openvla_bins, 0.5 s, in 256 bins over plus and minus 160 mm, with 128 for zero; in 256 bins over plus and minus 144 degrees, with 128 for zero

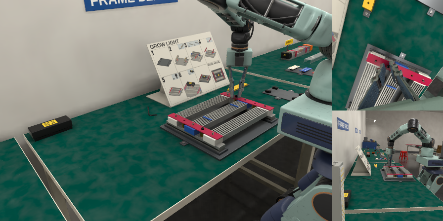R 294 -76 1114, 4 91 42, 98 5 -19, 18. Base. Camera 1302, -5 -90 -43

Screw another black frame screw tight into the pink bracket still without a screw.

127 125 127 127 97 114 34 128 128 128
